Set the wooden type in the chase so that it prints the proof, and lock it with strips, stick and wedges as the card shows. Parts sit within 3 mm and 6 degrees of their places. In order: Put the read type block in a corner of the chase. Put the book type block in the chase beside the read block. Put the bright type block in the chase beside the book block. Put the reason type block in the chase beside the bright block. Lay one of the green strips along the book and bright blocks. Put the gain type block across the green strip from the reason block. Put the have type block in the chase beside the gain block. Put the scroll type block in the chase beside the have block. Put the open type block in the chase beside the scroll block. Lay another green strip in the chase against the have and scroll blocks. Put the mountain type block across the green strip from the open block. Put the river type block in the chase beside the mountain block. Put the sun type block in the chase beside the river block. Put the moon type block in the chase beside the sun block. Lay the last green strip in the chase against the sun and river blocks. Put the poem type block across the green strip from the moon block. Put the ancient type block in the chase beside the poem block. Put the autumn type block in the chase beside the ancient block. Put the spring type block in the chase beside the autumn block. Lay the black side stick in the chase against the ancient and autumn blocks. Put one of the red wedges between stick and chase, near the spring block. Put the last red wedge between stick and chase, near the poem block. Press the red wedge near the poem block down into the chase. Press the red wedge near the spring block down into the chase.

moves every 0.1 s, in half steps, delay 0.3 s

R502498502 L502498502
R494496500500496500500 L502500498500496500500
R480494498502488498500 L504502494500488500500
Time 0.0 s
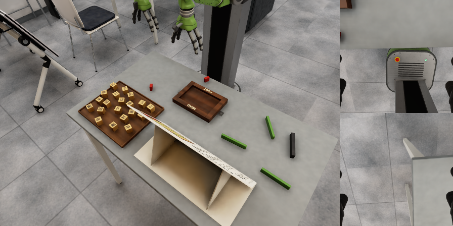C551 R459656543500600500572500431126t518426647i518574647m482574647r482426647e504618601 L513656489500600500427500569126t518574647i518426647m482426647r482574647e571618534

R456490499508474494500e465480467 L510506484500474500500
R428482499512462492500e445464453 L513510474500460500500
R404474512516450492500 L517512466500448500500
R393470530518444494500e431440459 L521514460500438500500
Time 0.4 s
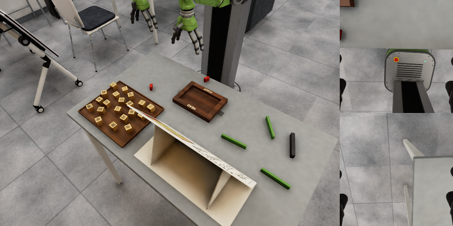C551 R455655542502600503579500439126t518426647i518574647m482574647r482426647e500616597 L514657487500600500421500561126t518574647i518426647m482426647r482574647e571619533

R393468550518442496500e437446471 L523516460500432500500
R401468566518444498500e448456485 L525516461498430500500
R412468578518446500500e458474497 L525516463498430500500
R418470584518450502500 L525516463500432500500
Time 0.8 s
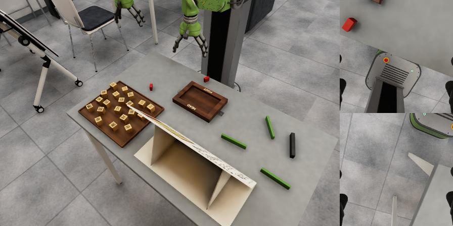C551 R433650548505598517597499474126t518426647i518574647m482574647r482426647e486603588 L518660479500600501402500521126t518574647i518426647m482426647r482574647e570623530

R420468586516454504500 L525514463500432500500
R422468586516458504500 L523516466500432498500
R426472578514464504500e470520511 L523518466498432498500e504482490
R433476567512470506500e472526509 L523516468498432500500e506476494
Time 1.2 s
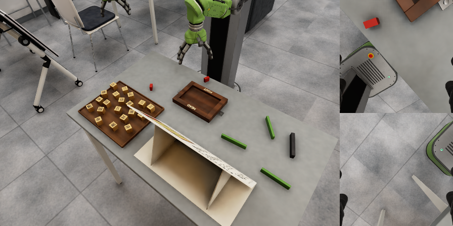C551 R414643566497596529599499511126t518426647i518574647m482574647r482426647e478598589 L523664471499600501405500470126t518574647i518426647m482426647r482574647e570628526

R449482553508478506500 L519514472498436502500
R467488535506486504500 L518514476498442500500
R482490516 L514508480500456500500
R494496506 L510506488500472500500
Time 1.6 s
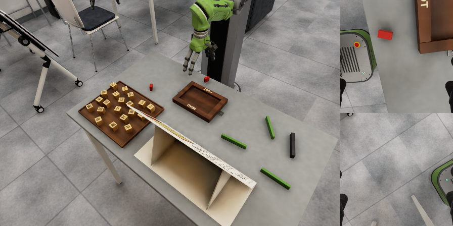C551 R399638580489593536594499533126t518426647i518574647m482574647r482426647e473600592 L528668463500600500431500428126t518574647i518426647m482426647r482574647e570626524

R500500502500498502500 L506502494500486500500
L504500498498494500500
hold
hold
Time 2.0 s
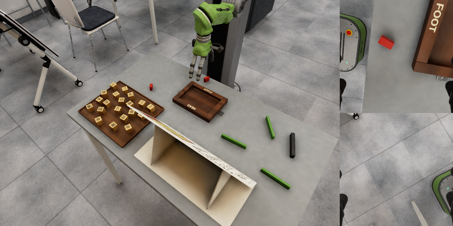C551 R396637582487592536594500535126t518426647i518574647m482574647r482426647e472600592 L529669460500600501450500413126t518574647i518426647m482426647r482574647e570628522

hold
hold
R504498500
L504498502
R504498502 L504498504
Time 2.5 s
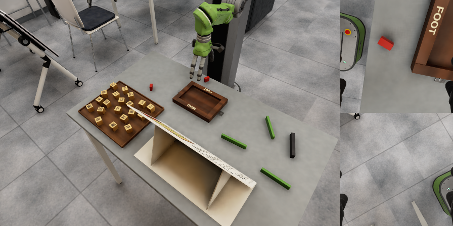C551 R396637582486592536593500536126t518426647i518574647m482574647r482426647e472600592 L530669460500600500451500413126t518574647i518426647m482426647r482574647e570628522

hold
hold
hold
B500501501
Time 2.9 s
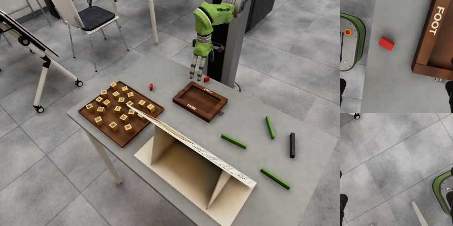C551 R397637582486592536593500536126t518426647i518574647m482574647r482426647e472600592 L530669460500600500451500413126t518574647i518426647m482426647r482574647e570628522

B500508510
B499521526
B497535543
R516490490 L514504490502500502500 B496546556
B495553564
